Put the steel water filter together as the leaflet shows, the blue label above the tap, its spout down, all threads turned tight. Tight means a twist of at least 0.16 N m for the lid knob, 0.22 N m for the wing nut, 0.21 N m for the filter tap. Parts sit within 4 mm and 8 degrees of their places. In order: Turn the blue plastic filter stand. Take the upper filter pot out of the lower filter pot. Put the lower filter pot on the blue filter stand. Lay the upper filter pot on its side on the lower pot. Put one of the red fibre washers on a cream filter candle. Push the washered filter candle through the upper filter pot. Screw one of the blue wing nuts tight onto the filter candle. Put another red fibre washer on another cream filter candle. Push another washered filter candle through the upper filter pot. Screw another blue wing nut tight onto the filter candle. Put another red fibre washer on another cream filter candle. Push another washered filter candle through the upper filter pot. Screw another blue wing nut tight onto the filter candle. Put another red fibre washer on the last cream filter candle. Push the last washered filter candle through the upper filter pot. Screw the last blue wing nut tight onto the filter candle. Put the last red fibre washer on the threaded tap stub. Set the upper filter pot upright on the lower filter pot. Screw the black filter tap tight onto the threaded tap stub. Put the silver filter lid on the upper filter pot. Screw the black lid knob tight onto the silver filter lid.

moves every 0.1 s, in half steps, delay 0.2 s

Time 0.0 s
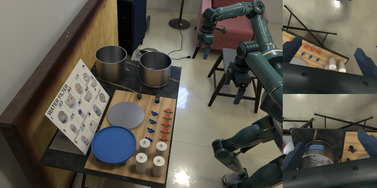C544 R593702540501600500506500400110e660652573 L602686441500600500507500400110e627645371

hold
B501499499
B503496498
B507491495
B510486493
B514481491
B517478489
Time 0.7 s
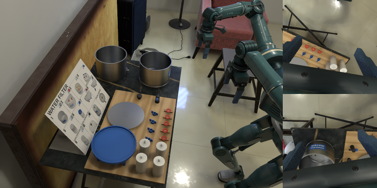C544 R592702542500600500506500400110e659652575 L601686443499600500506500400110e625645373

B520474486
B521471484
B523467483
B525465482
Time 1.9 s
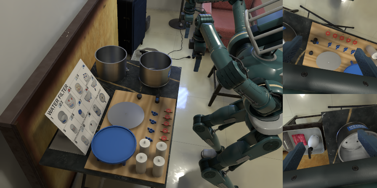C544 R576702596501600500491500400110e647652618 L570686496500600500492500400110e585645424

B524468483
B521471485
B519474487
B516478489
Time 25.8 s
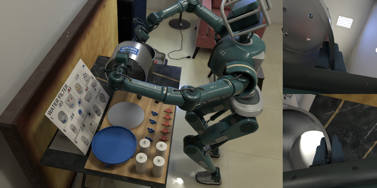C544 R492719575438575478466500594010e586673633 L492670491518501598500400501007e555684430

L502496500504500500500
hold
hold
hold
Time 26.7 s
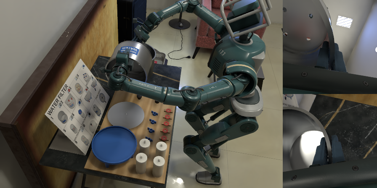C544 R492719575438575477466501594010e586673633 L492670491518501598500400501007e555684430

hold
B500502500
B500504500
B500506500
B500509500
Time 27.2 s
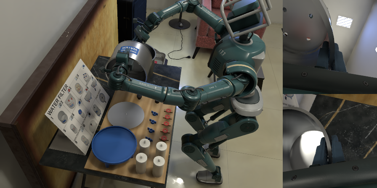C544 R492719575438575477466501594010e586673633 L492670491518501598500400501007e555684429

B500512500
B500514500
B500517500
B500519499
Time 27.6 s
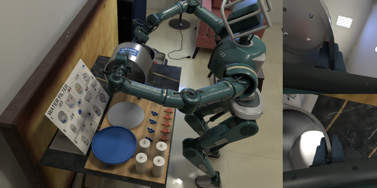C544 R491719570438575477466501594010e586673629 L491670487518501598500400501007e555684426

L502496498 B500522499
B500524500
B500526500
B500528500
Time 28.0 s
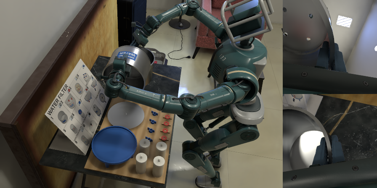C544 R490719562438575477467501594010e584673621 L489670479519501598500400501007e553684418

B500530499
B500532499
B500533499
B500534500
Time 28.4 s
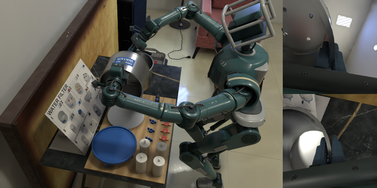C544 R488719551438575477467501594010e582673610 L487670467519501598500400501007e551684407

B501536500
B501538500
B500539499
B500539499
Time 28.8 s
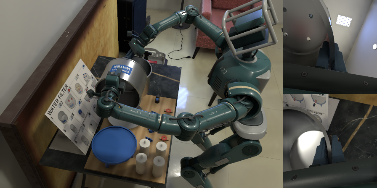C544 R485719536438575477467501594010e579673596 L484670452519501598500400501007e548684392

B500540499
B500541499
B500541500
B500541500
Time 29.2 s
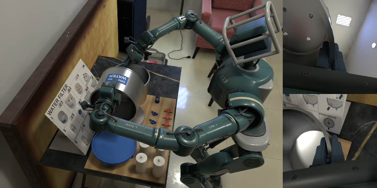C544 R481719520438575478467501594010e576673579 L481670436519501598500400501007e544684376

B500541499
B500541499
B501540499
B501540500
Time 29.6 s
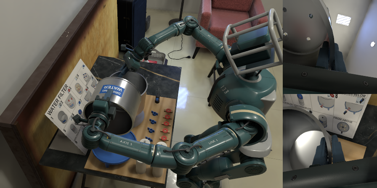C544 R478719503438575478467501594010e573673562 L477670419519501598500400501007e541684359

B500539500
B500538499
B500537499
R502496500 B500536499
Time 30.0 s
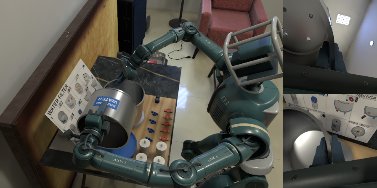C544 R475719486438575478467501594010e570673546 L474670402519501598500400501007e537684343

B500535500
B500533500
B500532500
B500530499
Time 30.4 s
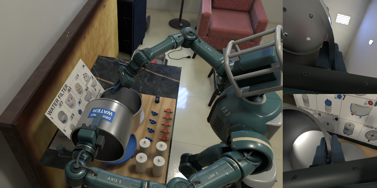C544 R472719472438575478467501595010e567673531 L471670388519501598500400501007e534684328

B500528499
B500525499
B500523500
B500521500
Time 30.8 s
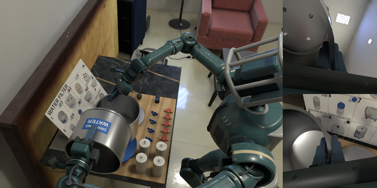C544 R469719460438575478468501595010e565673518 L468670376520501598500400501007e531684315

B500519500
B500516500
B501514500
B501511500
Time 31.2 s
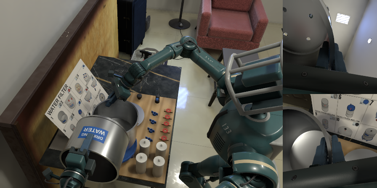C544 R468719451438575478468501595010e563673509 L466670368520501598500400501007e529684306

B500509500
B499506500
B500504499
hold
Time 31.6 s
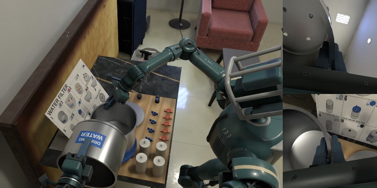C544 R467719447438575478468501595010e562673504 L465670363520501598500400501007e528684301

hold
hold
hold
hold
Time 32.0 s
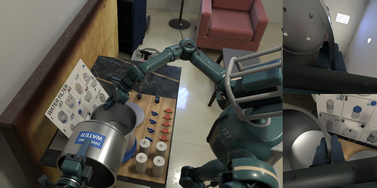C544 R467719447438575478468501595010e562673503 L465670363520501598500400501007e528684301

R500508500494500498500
R498520498490498495500
R496526498489498493500
R496522498489498493500
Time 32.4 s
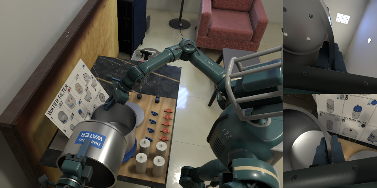C544 R466721447438575477468502595010e561674503 L465670363520501598500400501007e528684301

R500512496
hold
hold
hold
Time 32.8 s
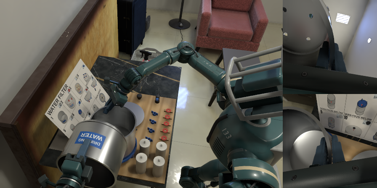C544 R465725446441576473467507594010e560677503 L465670363520501598500400501007e528684301

R502504498496500498500
R502512498494502498500
R504518498
R504514500
R504506500
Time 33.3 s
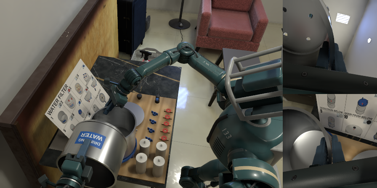C544 R465727446441576473467508594010e560678503 L465670363520501598500400501007e528684301

R502502500500500500520
hold
hold
hold
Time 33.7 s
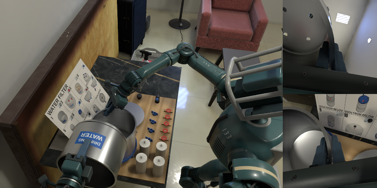C544 R466729446441576473467508594013e560679504 L465670363520501598500400501007e528684301

hold
hold
hold
hold
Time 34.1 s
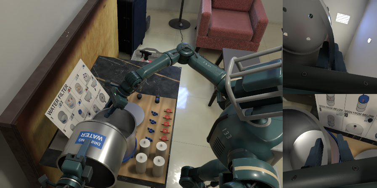C544 R466729446441576473467508594030e560679504 L465670363520501598500400501007e528684301

R500502502
hold
R500500502
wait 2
R500456500
R506416502
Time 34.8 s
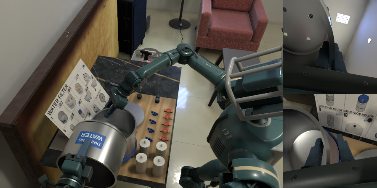C544 R466729446441576473467508594030e560679504 L465670363520501598500400501007e528684301

R527406512
R550430524 L504496506
R571458538e561478545 L509494541
R587480543502498500500 L518490576
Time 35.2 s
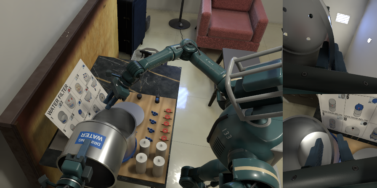C544 R469715448441576473467508594030e562674505 L465670363520501598500400501007e528684301

R599496546506494500500 L523486594
R599506542512486501503 L523486594
R590524523530466502500 L523486594
R576542502548446504504 L523486594502498498500
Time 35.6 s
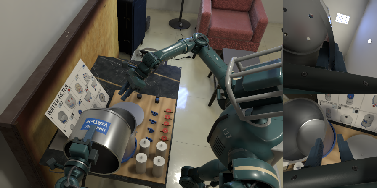C544 R488710457441576473465505593030e577672516 L468668379520500598501400500007e527684301

R563554489556434502500e512500505 L521488594
R556558482558430503500e500496498 L521490592
R552556480556428502500e492498495 L519492586e487484537
R552556480554426500503e488500495 L518496578e487484535
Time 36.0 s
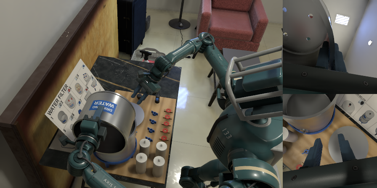C544 R503719458448583478432476569034e586674521 L472666399519500598500400500007e525683305

R552554480552424498500e486498495 L515502565e490494529
R552556480550422496500e483498493 L514510557e490504527
R550556480546422496500e481498490 L510518547e490508523
R552556480545420494504e477496488 L509518541e492510519
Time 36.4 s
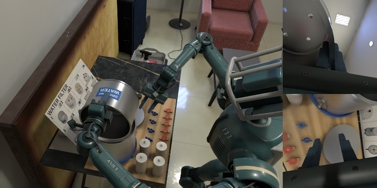C544 R514731454457589486410458510037e585674520 L475666414519500598500400500007e522680313

R552554480543420493500e473496486 L506510525e495508512
R552554480541418491500e469498482 Le498504504
R552554482539418489500e466498479
R552554482537418487503e460498473
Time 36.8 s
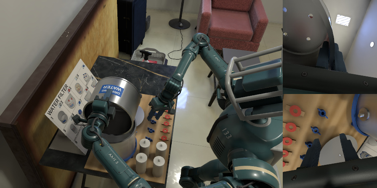C544 R525743450467594494422469446041e580673518 L477670422519500598500400500007e521681317

R552554480533418485500e458500473
R548550482529422484500e458502471
R531530488519450491500
R512510497506480496500
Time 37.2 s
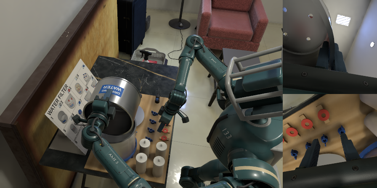C544 R536754446477597502467494406044e572673513 L477670421519500598500400500007e521681317

R502500500
hold
hold
hold
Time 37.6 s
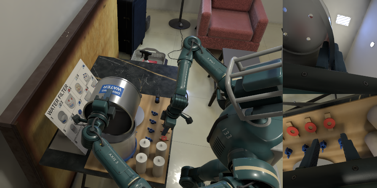C544 R538757445480598504482500402044e569674510 L477670421519500598500400500007e521681317

hold
R500500498
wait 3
L500510496500498500500
L499522492500496500500
L497528492502496500500
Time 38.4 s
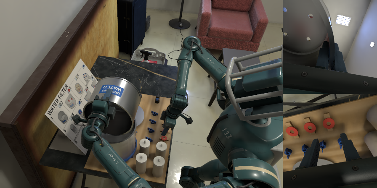C544 R538757445480598503482500402044e568674510 L477670421519500598500400500007e521681317

L498522494
L500518498
L500512498
L500506500
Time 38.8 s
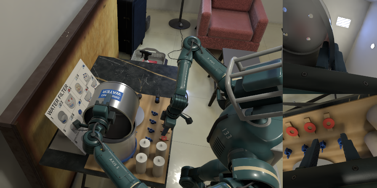C544 R538757445480598503482500402044e568674510 L476675420517501599501400501007e521684314

L502502500500500500519
hold
L500504500
hold
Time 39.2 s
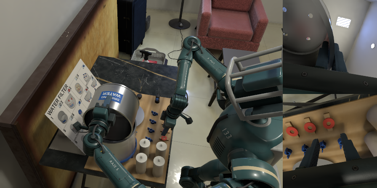C544 R538757445480598503482500402044e568673510 L476676420517501599501400500013e521685314

hold
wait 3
L500502500
L498502500
hold
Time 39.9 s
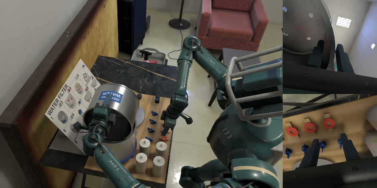C544 R538757445480598503482500402044e568674510 L476677420517501599501400501026e521685314

hold
hold
R504528498 L496500476
R506556496502500500500 L490500449500500502503
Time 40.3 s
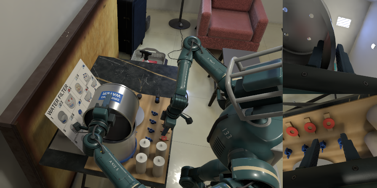C544 R538757445480598503482500402044e568674510 L476677420517501599501400501026e521685314

R506558496 L490506423502498506500
R502544498 L499512414505500512504
R502534498 L524526424510500529500
R500530500500500500460 L547542444514500545505
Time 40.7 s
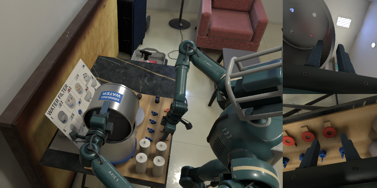C544 R539767445480598504482501402044e565679508 L475678408516501599504400500032e523686308

R500518500500502500460 L562552457518500554500
R502506500500502500460 L565552463520500556505
L567552463519498558500
L567552463519496558505
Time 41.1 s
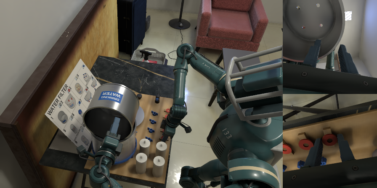C544 R539772445480598505481501402030e563683508 L485687396516496599536407490041e531695294

L567552463518496556500e552532452
L565552465518496556505e552522456
Re500496500 L565552465520496556500
L565552465520494556505
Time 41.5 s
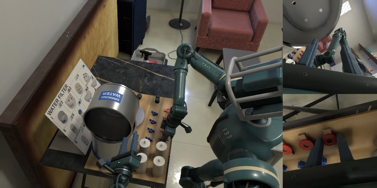C544 R540772445480598505481501402029e563683508 L499698389516490598570432481051e542704283

L565552465520492556500
L565552465520492556505
L565552463519492558500
L561548467518492554500
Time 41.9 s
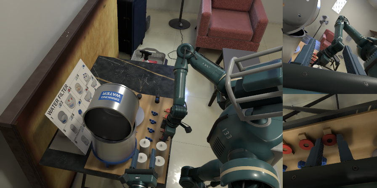C544 R540772445480598505481501402029e563682507 L513709382517483597592468478061e554708275

L538530479511494533500
hold
L502502500
hold
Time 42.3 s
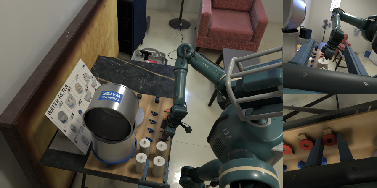C544 R540772445480598505481501402029e563682507 L524717376518479596598500482062e563708270

R498492500
R498454496
R499414490
R496394480e519432493
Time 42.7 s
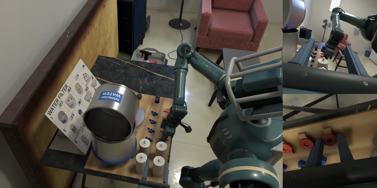C544 R539770445480598505481501402029e563682507 L524717376518479596598500482062e563708270

R492396469e510432481
R489402457e498440470
R486412447e487452461
R483438432e470460443
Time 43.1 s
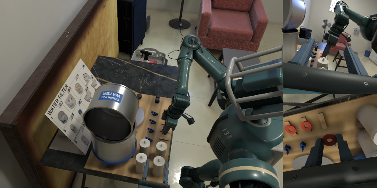C544 R538748439479598505481501402029e566670506 L524717376518479596598500482062e563708270

R480466418e456472428
R479490410e448484418
R479502410e450494418
R479506410e455500416 L500498500
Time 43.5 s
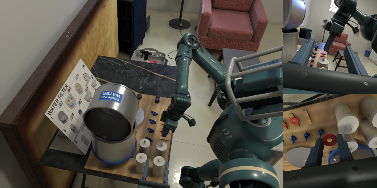C544 R535737424480598505481501402029e560661494 L524717376518479596598500482062e563708270

R481506410e460504417
R481506408e465508415
R483506416e474506424
R488504447
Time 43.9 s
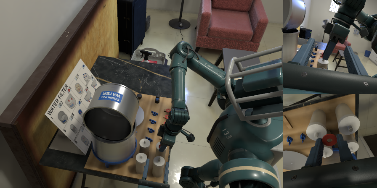C544 R531738405480598505481501402029e551660475 L524717376518479596598500482062e563708270

hold
hold
R500500502498498500500
hold
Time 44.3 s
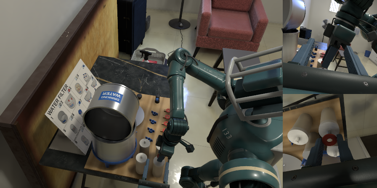C544 R529739396480598505481501402029e547661464 L524717376518479596598500482062e563708270

R500500500500500500500
R500502500
R496514500
R494526502
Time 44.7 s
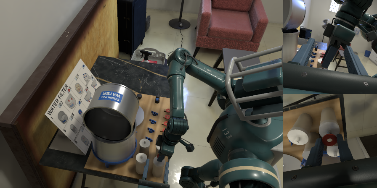C544 R529739396480598504481500402029e547662465 L524717376518479596598500482062e563708270

R496526502
R500522500
R500518500
R500516500
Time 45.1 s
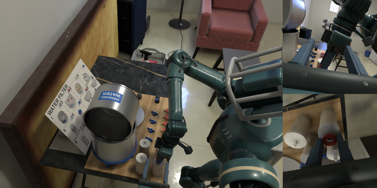C544 R528743396480598504481500402029e546664464 L524717376518479596598500482062e563708270

R500510500
R500504500500500500533
hold
hold
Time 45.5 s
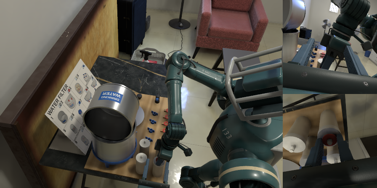C544 R528746396480598504481500402029e545665463 L524717376518479596598500482062e563708270

hold
hold
hold
hold
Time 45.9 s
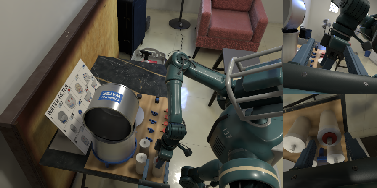C544 R528746396480598504481500402062e545665463 L524717376518479596598500482062e563708270

hold
R500524500
R502542500500500500460
R502534500500500500460
R500512500500500500460
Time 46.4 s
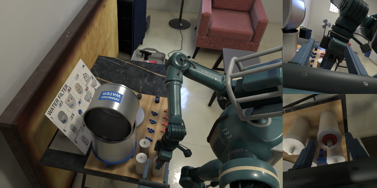C544 R528749396480598504481500402062e545666463 L524717376518479596598500482062e563708270

R500500498500500500460
R500500500500500500490
R500500500500500500490
R500500500500500500490
hold
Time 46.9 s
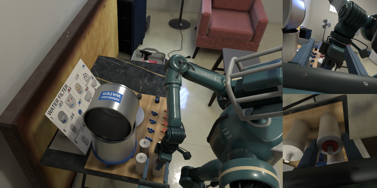C544 R528752396480598504481500402049e544668462 L524717376518479596598500482062e563708270

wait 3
R500470500496500500500
R500440500492500501500
R500418502479500506500
R502416504465500507500
R500418506457500509500e538488597
